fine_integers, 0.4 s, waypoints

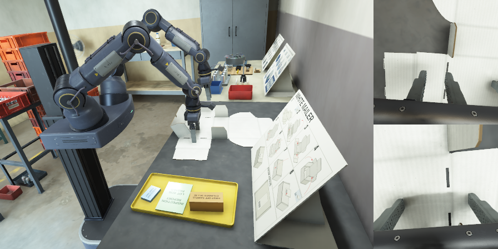R 521 -55 15, 1 0 -100, -9 -100 0, 110. L 589 179 109, 11 -5 -99, -9 -99 4, 31. Base. Camera 609 -971 541, -12 88 -46, 99 9 -9
52116,-5540,1479,-31382,1386,-110,10980,58880,17919,10870,30853,-1413,1809,3102,0,0,0

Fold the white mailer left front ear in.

51807,-5670,545,-31400,1406,-83,11000,50105,24362,9769,30892,-1383,3883,22,-7,-10,-6
